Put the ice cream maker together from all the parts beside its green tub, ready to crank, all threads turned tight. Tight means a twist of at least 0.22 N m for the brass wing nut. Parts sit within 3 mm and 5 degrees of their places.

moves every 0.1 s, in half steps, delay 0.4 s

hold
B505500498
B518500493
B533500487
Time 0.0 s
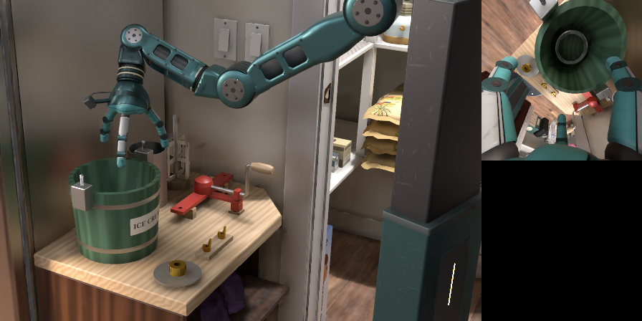C523 R441666659498600503510498599148t500416653i573542653m427542653e505626654

B540499484
B537499484
B524500490
hold
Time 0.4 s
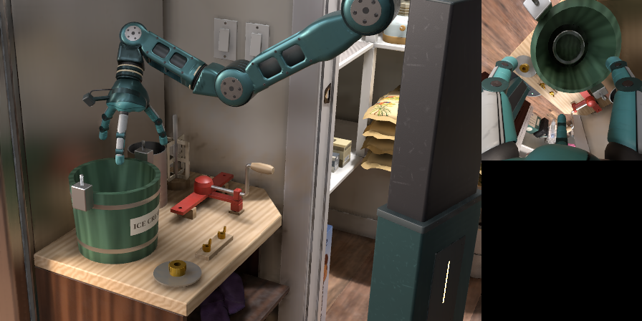C523 R440665663497600503511497599148t500416653i573542653m427542653e503626657

hold
hold
hold
hold
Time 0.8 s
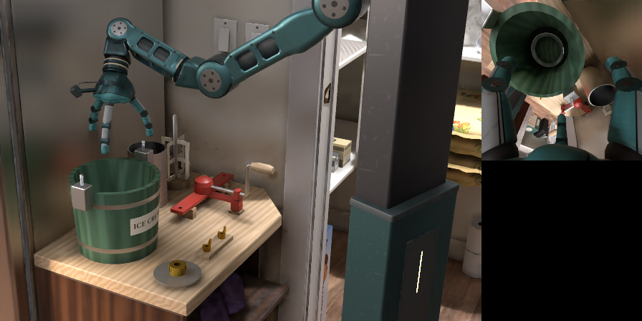C523 R429668681499600502515498599148t500416653i573542653m427542653e494626671

hold
hold
hold
hold
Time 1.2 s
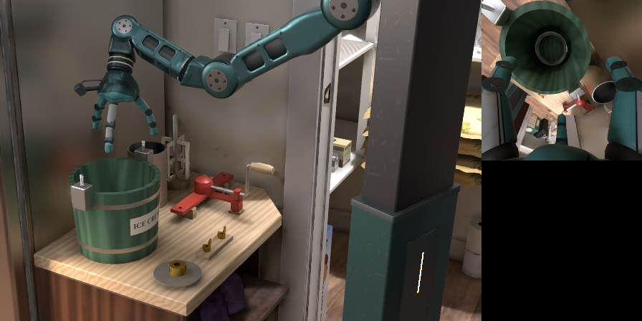C523 R433665677497600503515497599148t500416653i573542653m427542653e494626670

hold
R500488503501506504500t500505500i496498500m504498500
R497480506500510508500t500510500i491495500m509495500
R498478507500516514500t500503501i495497502m505497502
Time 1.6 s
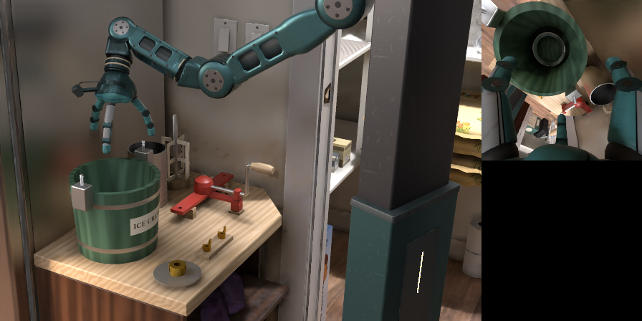C523 R431666679498600503515498599148t500416653i573542653m427542653e494626671

R503478506499522520500t500511503i485492504m515492504
R507480504499526523500t500501499i498499499m502499499
R505484506498528524500i501501498m499501498
R501486510496530525500t500499498i504502497m496502497
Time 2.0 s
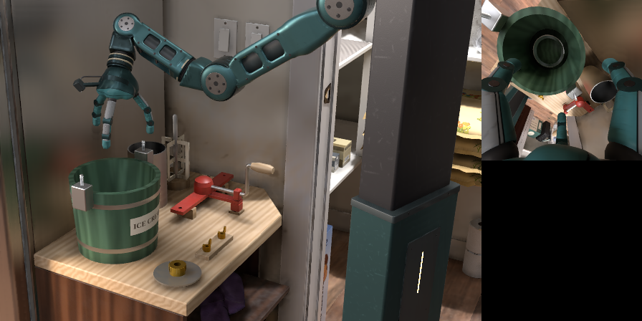C523 R431663679493600503520498598137t500423653i566538653m434538653e495627670

R501486513495530524500t500506501i493496501m507496501
R504482519496528523500t500517502i479488502m521488502
R506476527496530523500t500499499i502501499m498501499
R513464543498530515500t500494499
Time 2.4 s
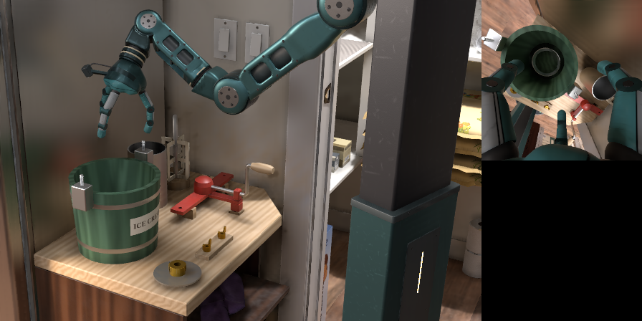C523 R432659680477597505539504592130t500425653i563536653m437536653e502635670

R519458564501532510500
R527474584501532507500i505503499m495503499
R534500595501532504500
R535528593498532504500
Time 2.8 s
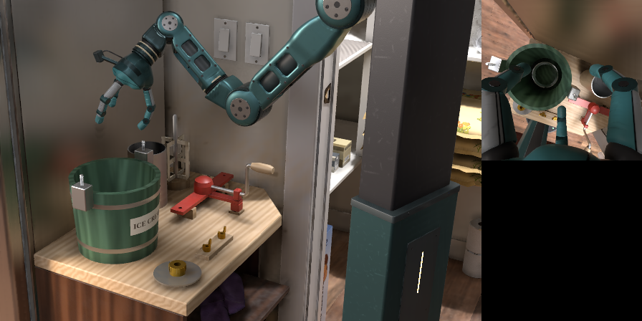C523 R432654685463592509557515581113t500432653i555532654m445532654e510642669

R532548585494534505500
R524564573489534502500
R515568563486534497500
R507570551485532492500
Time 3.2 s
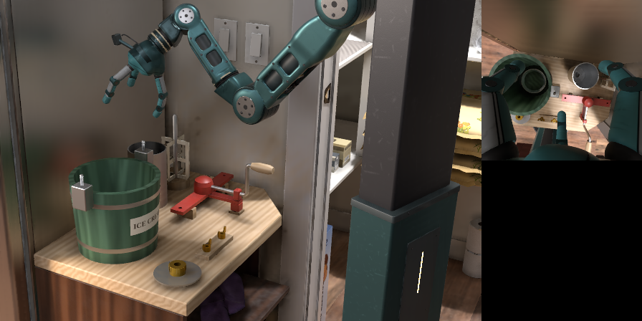C523 R438651704462591519574518565130t500427653i563537653m437537653e514643674

R503570544485530490500
R499568537485526487500
R496566525488522487500
R497556514493514490500
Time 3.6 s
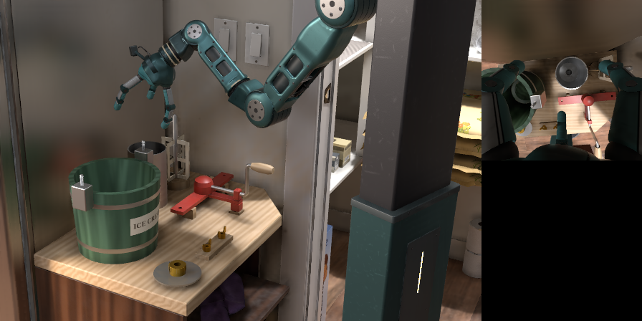C523 R443665719467592519588522543130t500427653i564537653m436537653e521646677

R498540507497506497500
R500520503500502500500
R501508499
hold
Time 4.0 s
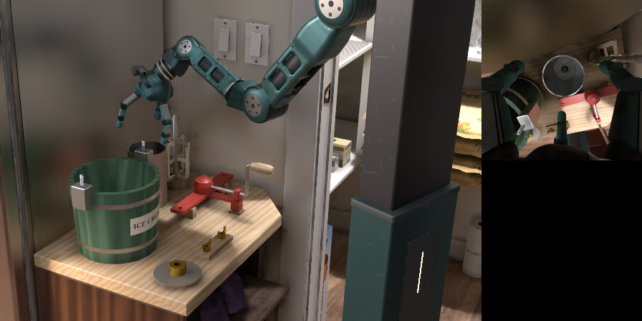C523 R443680726479597514596517524130t500427653i564537653m436537653e520644679

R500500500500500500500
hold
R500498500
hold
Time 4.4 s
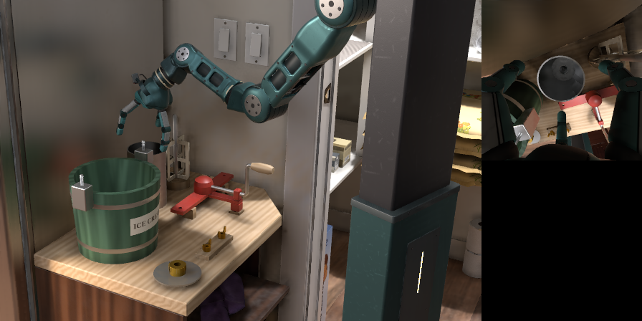C523 R443684726480597514596517522130t500427653i564537653m436537653e520644679

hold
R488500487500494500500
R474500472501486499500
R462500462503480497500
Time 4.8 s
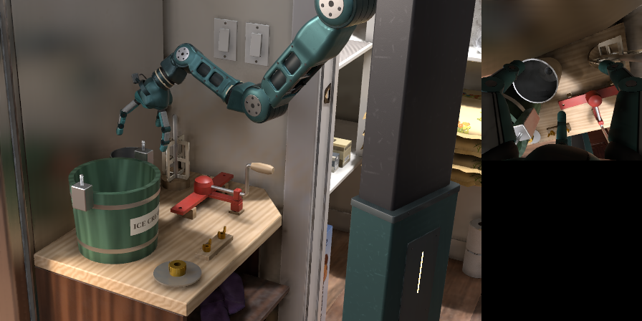C523 R443683726480597514596517522130t500427653i564537653m436537653e520644679

R459500456501478499500
R465498462503480500500
R474500472503486500500
R488500487
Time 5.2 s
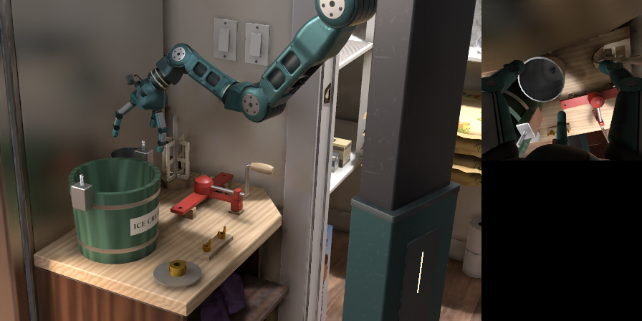C523 R440683723480597513595516528130t500427653i564537653m436537653e518643679

R497498497500498500500
hold
hold
R500500500
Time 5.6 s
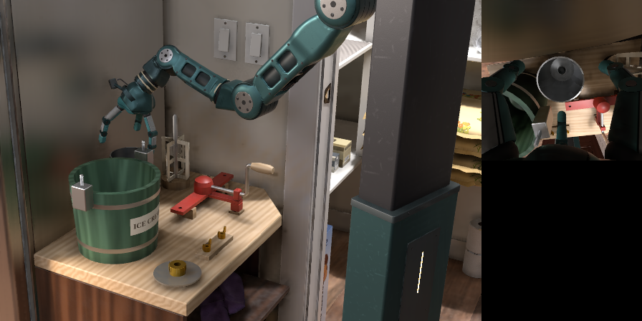C523 R433684715479597512590514540130t500427653i564537653m436537653e514641677

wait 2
R500516500t500506500i496498500m504498500
R500532500
R499544499i496498500m504498500
R499548499499500501500i496498500m504498500
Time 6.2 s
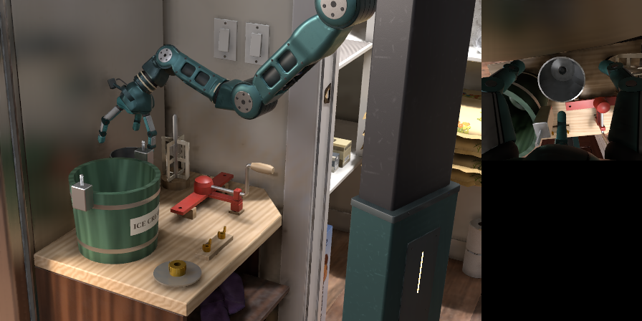C523 R432683715479597512590514541130t500427653i564537653m436537653e513641677

R500550497i496497500m504497500
R499546499t500501500i496497500m504497500
R499540499t500502500i496497500m504497500
R500528500t500503500i495497500m504497500
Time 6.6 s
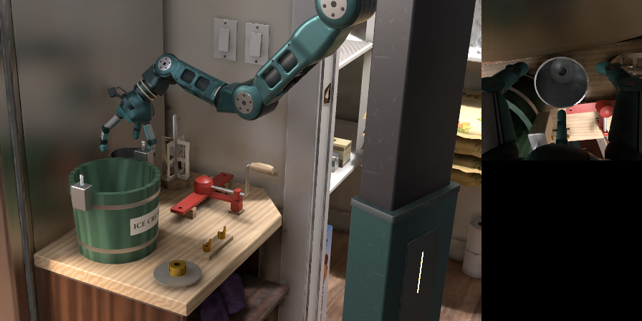C523 R432690715479597512590514541120t500432653i560534652m440534652e514641677

R500514500t500503500i495497500m505497500
R500504500t500504500i495497500m500500501
Ri495497500m499500500
Rt500504500i500500501
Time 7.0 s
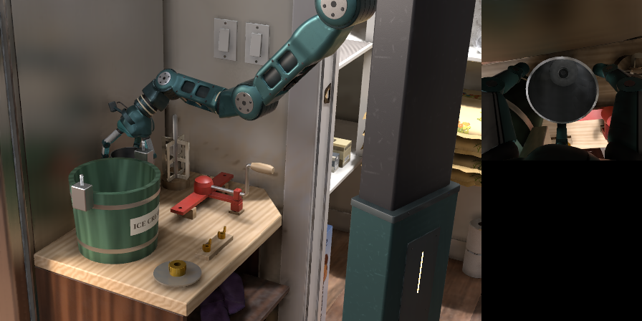C523 R432700715479597511590515540112t500434653i555531652m445532652e514641677

Rt500504500i501500500
Rt500504500
Rt500501500i496498500m505497501
Rt500508500i486492500m515491501
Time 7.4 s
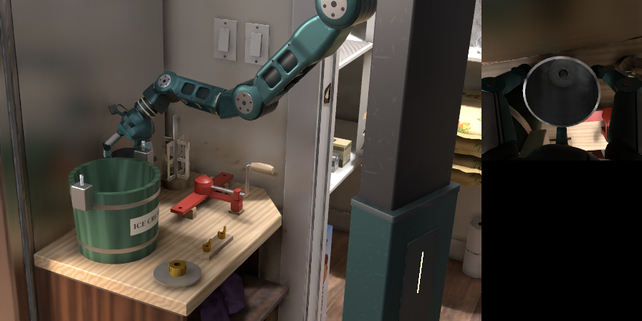C523 R432701715478597512590515540106t500438653i551529652m445532653e514641677

Rt500515499i477487498m524486499
Rt500518498i475486496m526485497
hold
Rt500516499
hold
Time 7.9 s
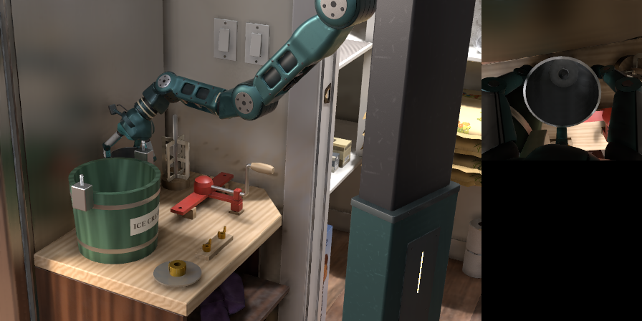C523 R432701715479597512590515540103t500441653i551529653m447531653e514641677

hold
R500484500
R500466500
R499444501
R501426501
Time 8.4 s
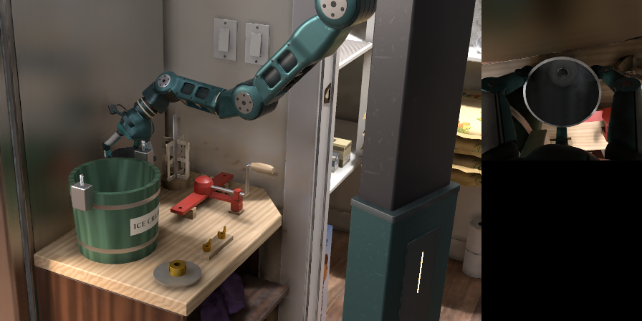C523 R432701715479597512590515540100t500443652i550529653m447530653e514641677

R501406501
R500394500
R500388500
R503386500501500501500
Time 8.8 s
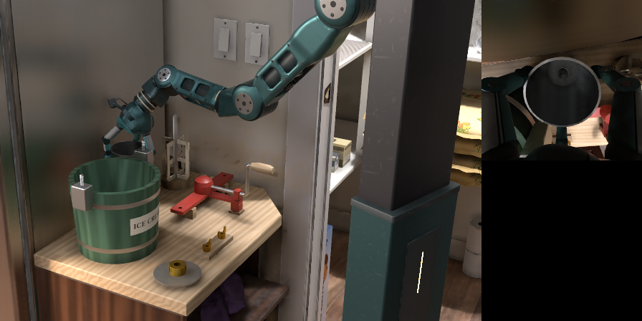C523 R432695715479597511590515540100t500443652i550529653m447530653e514642677

R514392500510502510500
R527400500519504520500
R537406493522504526500
R536408483523504528500
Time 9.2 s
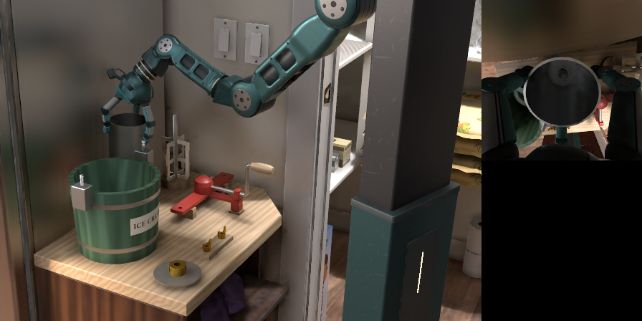C523 R432673715478597512590515540100t500443652i550529653m447530653e512639678

R527412461515504522500
R513420438504500513500
R496438416490496498500
R481458400481494488500i475487496m525486497
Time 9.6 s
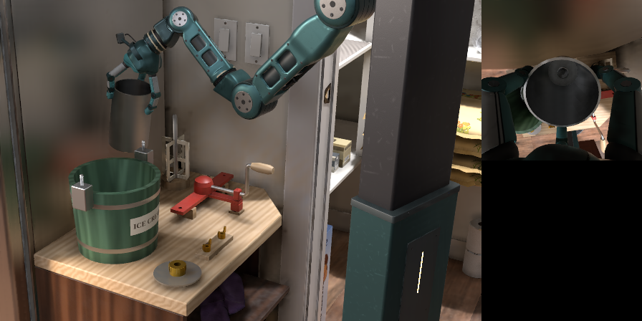C523 R437651715466591523589522541100t500443652i550529653m447530653e515642677

R471478396478494485500i475487496m525486497
R470494394479494489500i475487496m525486497
R471516399485494492500i475487496m525486497
R474538404493496493500i475487496m525486497
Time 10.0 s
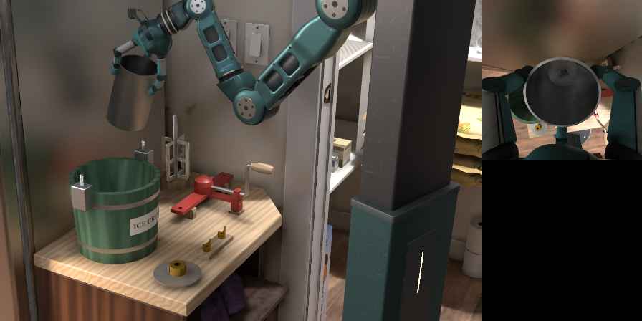C523 R440635703458587526586529541100t500443652i550529653m447530653e513642673

R477564420499500484500i475488496m525486497
R484582439501502477500i475488496m525486497
R490598466501500483500i475488496m525487497
R498606489499500493500i475488496m525487497
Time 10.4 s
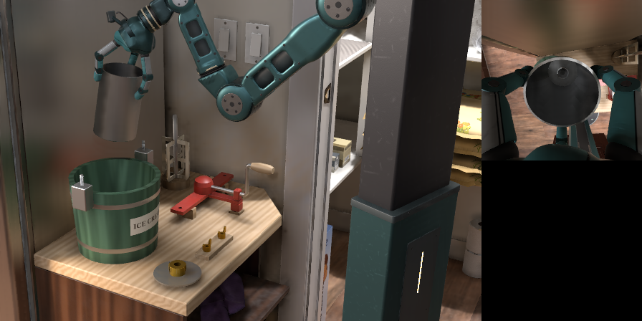C523 R433634680466593512587527541100t500443652i550529653m447530653e505639666

R503606500i475488496m525487497
R503600503i475488496m525487497
R503584500i475488496m525487497
R501566499i475488496m525487497
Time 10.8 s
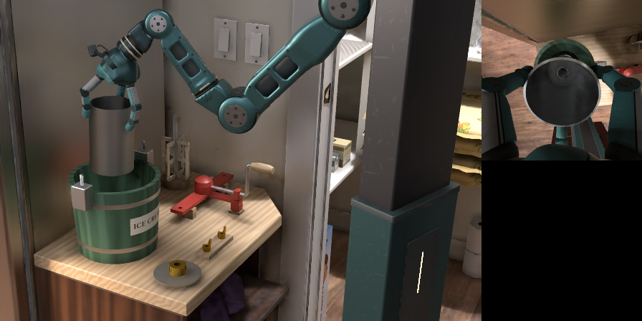C523 R430652667478597512590515540100t500443652i550529653m447530653e506643656

R500542500i475488496m525487497
R500524500i475488496m525487497
R501510501i475488496m525487497
Ri475488496m525487497
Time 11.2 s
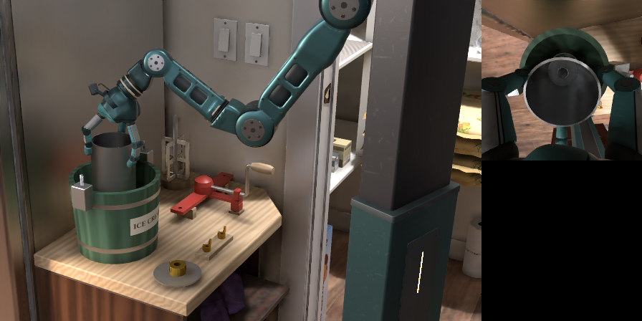C523 R430674667479597511590515540100t500443652i550529653m447530653e516649654

Ri475488496m525487497
R501496499i475488496m525487497
Ri475488496m525487497
Ri475488496m525487497
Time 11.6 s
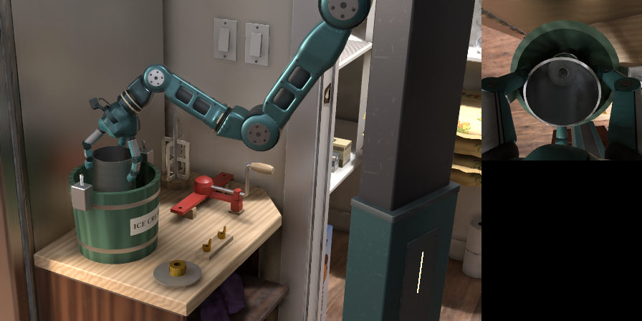C523 R430681667479597511590515540100t500443652i550529653m447530653e518651654

Ri475488496m525487497
Ri475488496m525487497
Ri475488496m525487497
Ri475489496m525487497
Ri475489496m525487497
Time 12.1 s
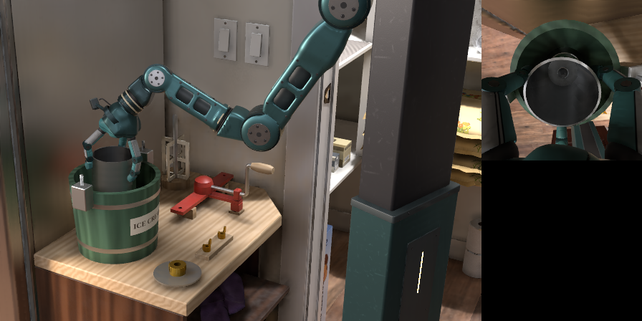C523 R430681667479597511590515540100t500443652i550529653m447530653e518651654

R501506501i475489496m525487497
R503516503500500497500i475489496m525487497
R503524503i475489496m525487497
R501526501500500497500i475489496m525487497
R503538500i474489496m525487497
R500546500i474489496m525487497
R500542500i474489496m525487497
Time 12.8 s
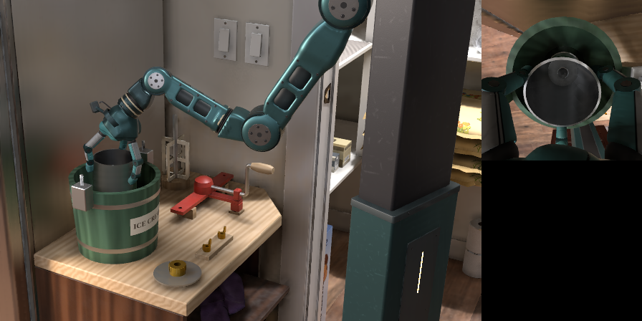C523 R430683667480597511591514540100t500443652i550529653m447530653e519651654

R500530500i474489496m525487497
R501522499i474489496m525487497
R503516500i474489496m525487497
R501508499i474489496m525488497
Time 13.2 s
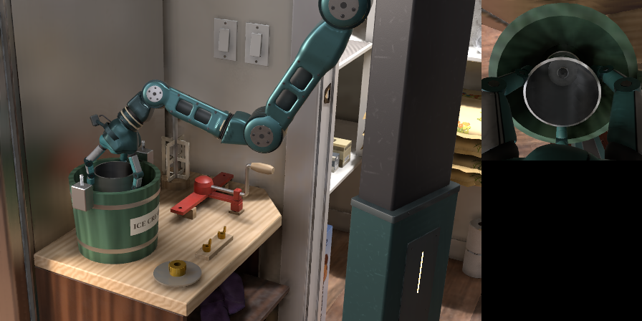C523 R430692667481598511591513540100t500443652i550529653m447530653e520652653

Ri474489496m525488497
R503502500i474489496m525488497
Ri474489496m525488497
Ri474489496m525488497
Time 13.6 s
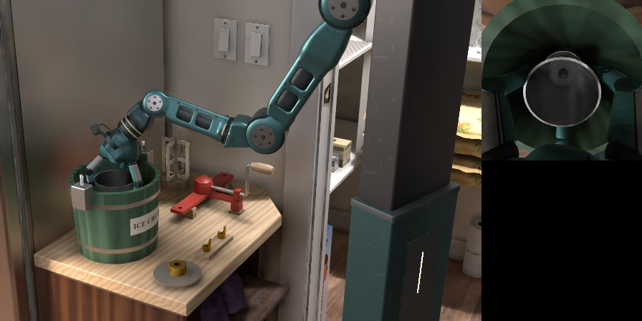C523 R430697667481598511591513540100t500443652i550529653m448530653e521652653

Ri474489496m525488497
R501504501t500512500i480492498m519491499
R501502501t500504500i493497500m506497500
Rt500499500i501500500m499500500
R500500500t500499500m499501500
R500496500t500499500i501501500m499501500
R501486499t500498500i502501500m498501500
R500474500t500494500i506503500m495503500
R500458500t500492500i506504500
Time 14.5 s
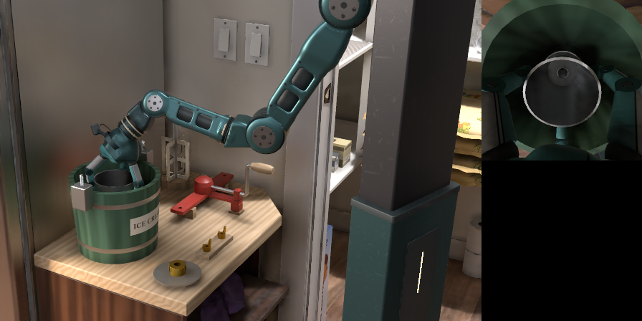C523 R430697667481598511591513540103t500441652i551530653m446531652e521652653

R500448500m498501500
R500440500t500498500
R500440500
R500460500
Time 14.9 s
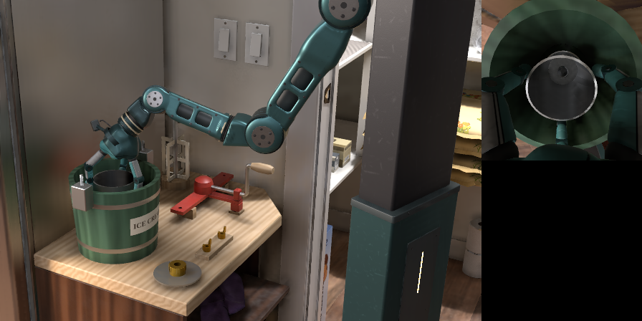C523 R430693667481598511591513540112t500437652i555532653m443533653e520652653

hold
hold
hold
R504484510501502504500t500507500i496497500m505497500
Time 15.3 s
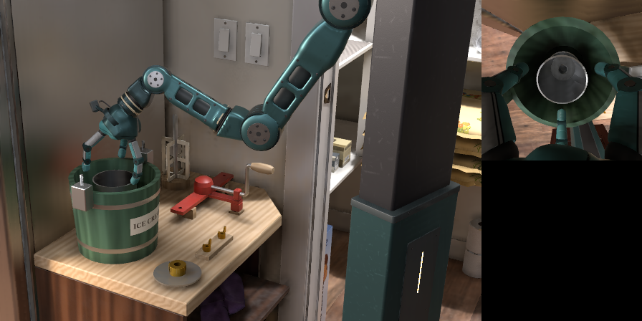C523 R430681667480597511591514540118t500433652i558533653m442534653e518651654

R509466522501504510500t500513500i491495500m509495500
R519452537502508517500i490494500m510494500
R527446552503510524500t500507500i490494500m510494500
R530444565503514530500t500503500i490494500m510494500
R533446573500516530500t500503500i490494500m510494500
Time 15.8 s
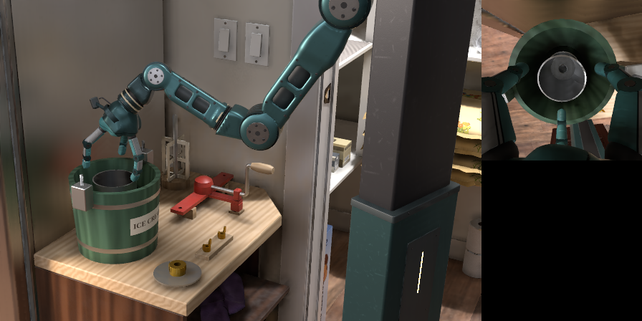C523 R430679668480597511591514540115t500435652i557533653m443533653e518651654

R535450579500520527500t500505500i490494500m510494500
R535456585499522523500t500509500i490494500m510494500
R535466590497526514500t500512500i489494500m510494500
R536478595493530504500t500512500i490494500m510494500
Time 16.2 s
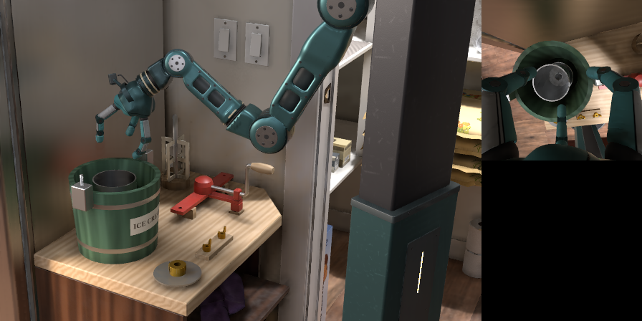C523 R435668678464592515590529533088t500446652i545526653m455526653e525654656

R535486596494530497500t500512500i495497500m505497500
R535494596495528494500t500502500i498499499
R536498597493526493500t500506499i490494497m510494497
R535500596490524490500t500502500i499499500m501499500
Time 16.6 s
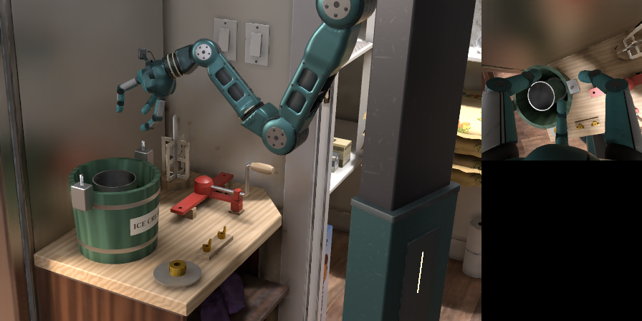C523 R443658697453586521588544518063t500456652i533519653m467519653e531656661

R529508596486522485500t500504500
R522518594482522484500t500502500i499499500m501499500
R514524588479520481500t500508498i490494496m511494496
R510528581480518478500t500501500i501500500m500500499
